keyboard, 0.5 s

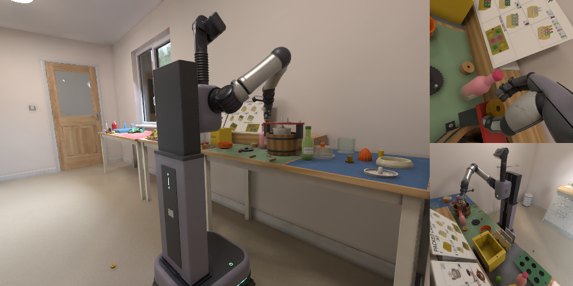R 323 53 1297, 0 100 -1, 23 1 97, 37, tips 13 15 104, 19 64 105, 5 64 105, -8 34 55. Base. Camera 998, -1 15 99, 100 3 0

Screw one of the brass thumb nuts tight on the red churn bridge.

> w1 q56
